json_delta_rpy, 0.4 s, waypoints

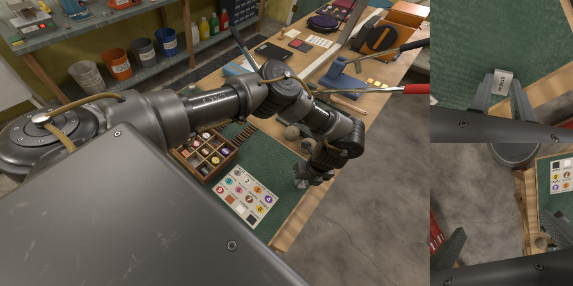R 326 -209 415, 0 0 -100, 0 100 0, 110. L 528 -12 29, 0 0 -100, 63 -78 0, 25. Base. Head 42 55. Camera 104 48 688, 42 38 -82, 67 -74 0

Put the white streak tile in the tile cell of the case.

{"right": {"position": {"x": -0.1, "y": -0.4, "z": -0.2}}, "left": {"position": {"x": -19.3, "y": 36.4, "z": 70.0}, "rotation": {"roll": -0.1, "pitch": -0.1, "yaw": 0.0}, "grip": 0.19}, "base": {"forward": -0.1, "left": 0.0, "turn_left": 0.0}}
